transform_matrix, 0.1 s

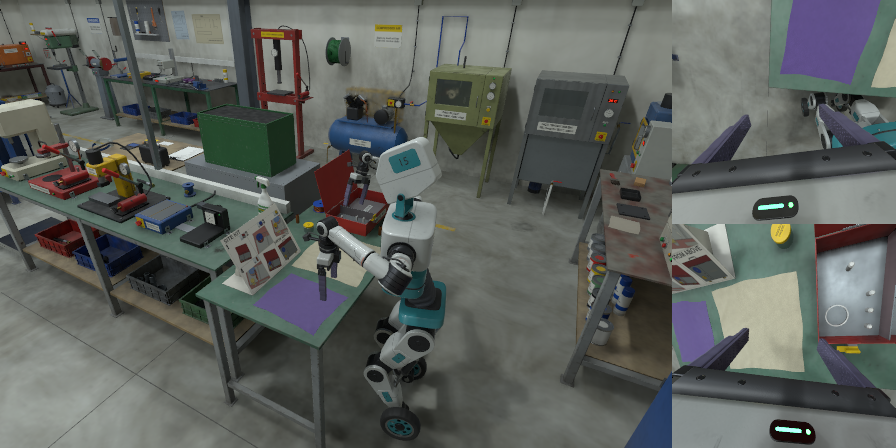R 381 -393 238, 17 25 -95, -45 -84 -30, 128. L 292 379 276, 0 0 -100, 0 -100 0, 128. Base. Camera -59 1495 1219, 24 -83 -50, -96 -27 0
right matrix: 0.878 -0.447 0.172 0.381 -0.478 -0.842 0.249 -0.393 0.034 -0.301 -0.953 0.238; gripper: 0.128
left matrix: 1.000 -0.001 0.000 0.292 -0.001 -1.000 0.001 0.379 0.000 -0.001 -1.000 0.276; gripper: 0.128
base: 0.000 0.000 0.000

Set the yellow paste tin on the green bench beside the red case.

right matrix: 0.893 -0.412 0.180 0.395 -0.444 -0.874 0.199 -0.373 0.076 -0.257 -0.963 0.242
left matrix: 1.000 -0.001 0.000 0.292 -0.001 -1.000 0.000 0.379 0.000 0.000 -1.000 0.275
